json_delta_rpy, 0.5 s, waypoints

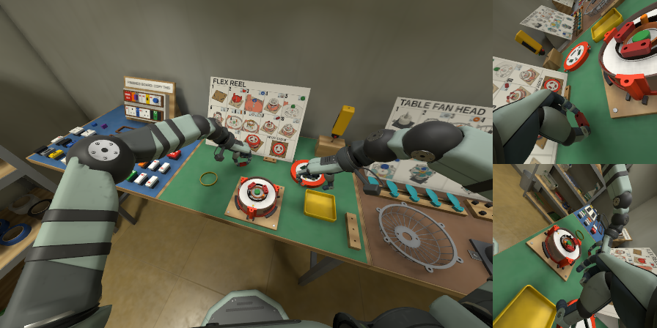R 418 -220 118, 1 0 -100, 44 90 0, 38, tips 12 4 96, 12 74 96, 5 36 62, -9 33 55. L 594 -18 43, 0 0 -100, -25 97 0, 15, tips 13 -21 104, 13 -59 105, 5 -38 53, -9 -35 48. Base. Camera 135 -7 520, 69 -4 -72, -6 -100 0

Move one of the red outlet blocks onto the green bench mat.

{"right": {"position": {"x": -0.3, "y": 0.2, "z": 0.6}, "grip": 0.47, "thumb": {"thumb_x": -0.1, "thumb_y": 0.2, "thumb_z": 0.8}, "index": {"index_x": 0.0, "index_y": 0.0, "index_z": 0.1}, "middle": {"middle_x": 0.0, "middle_y": 0.0, "middle_z": 0.1}, "ring": {"ring_x": 0.0, "ring_y": 0.0, "ring_z": 0.1}}, "left": {"position": {"x": -0.4, "y": 0.4, "z": -31.0}, "rotation": {"roll": 0.1, "pitch": -0.3, "yaw": 0.2}, "grip": 0.23, "thumb": {"thumb_x": -0.1, "thumb_y": 3.4, "thumb_z": 0.3}, "index": {"index_x": -0.1, "index_y": -3.6, "index_z": 0.2}, "middle": {"middle_x": 0.0, "middle_y": 0.0, "middle_z": -0.1}, "ring": {"ring_x": 0.0, "ring_y": -0.6, "ring_z": 0.4}}, "base": {"forward": 0.0, "left": 0.1, "turn_left": 0.0}}
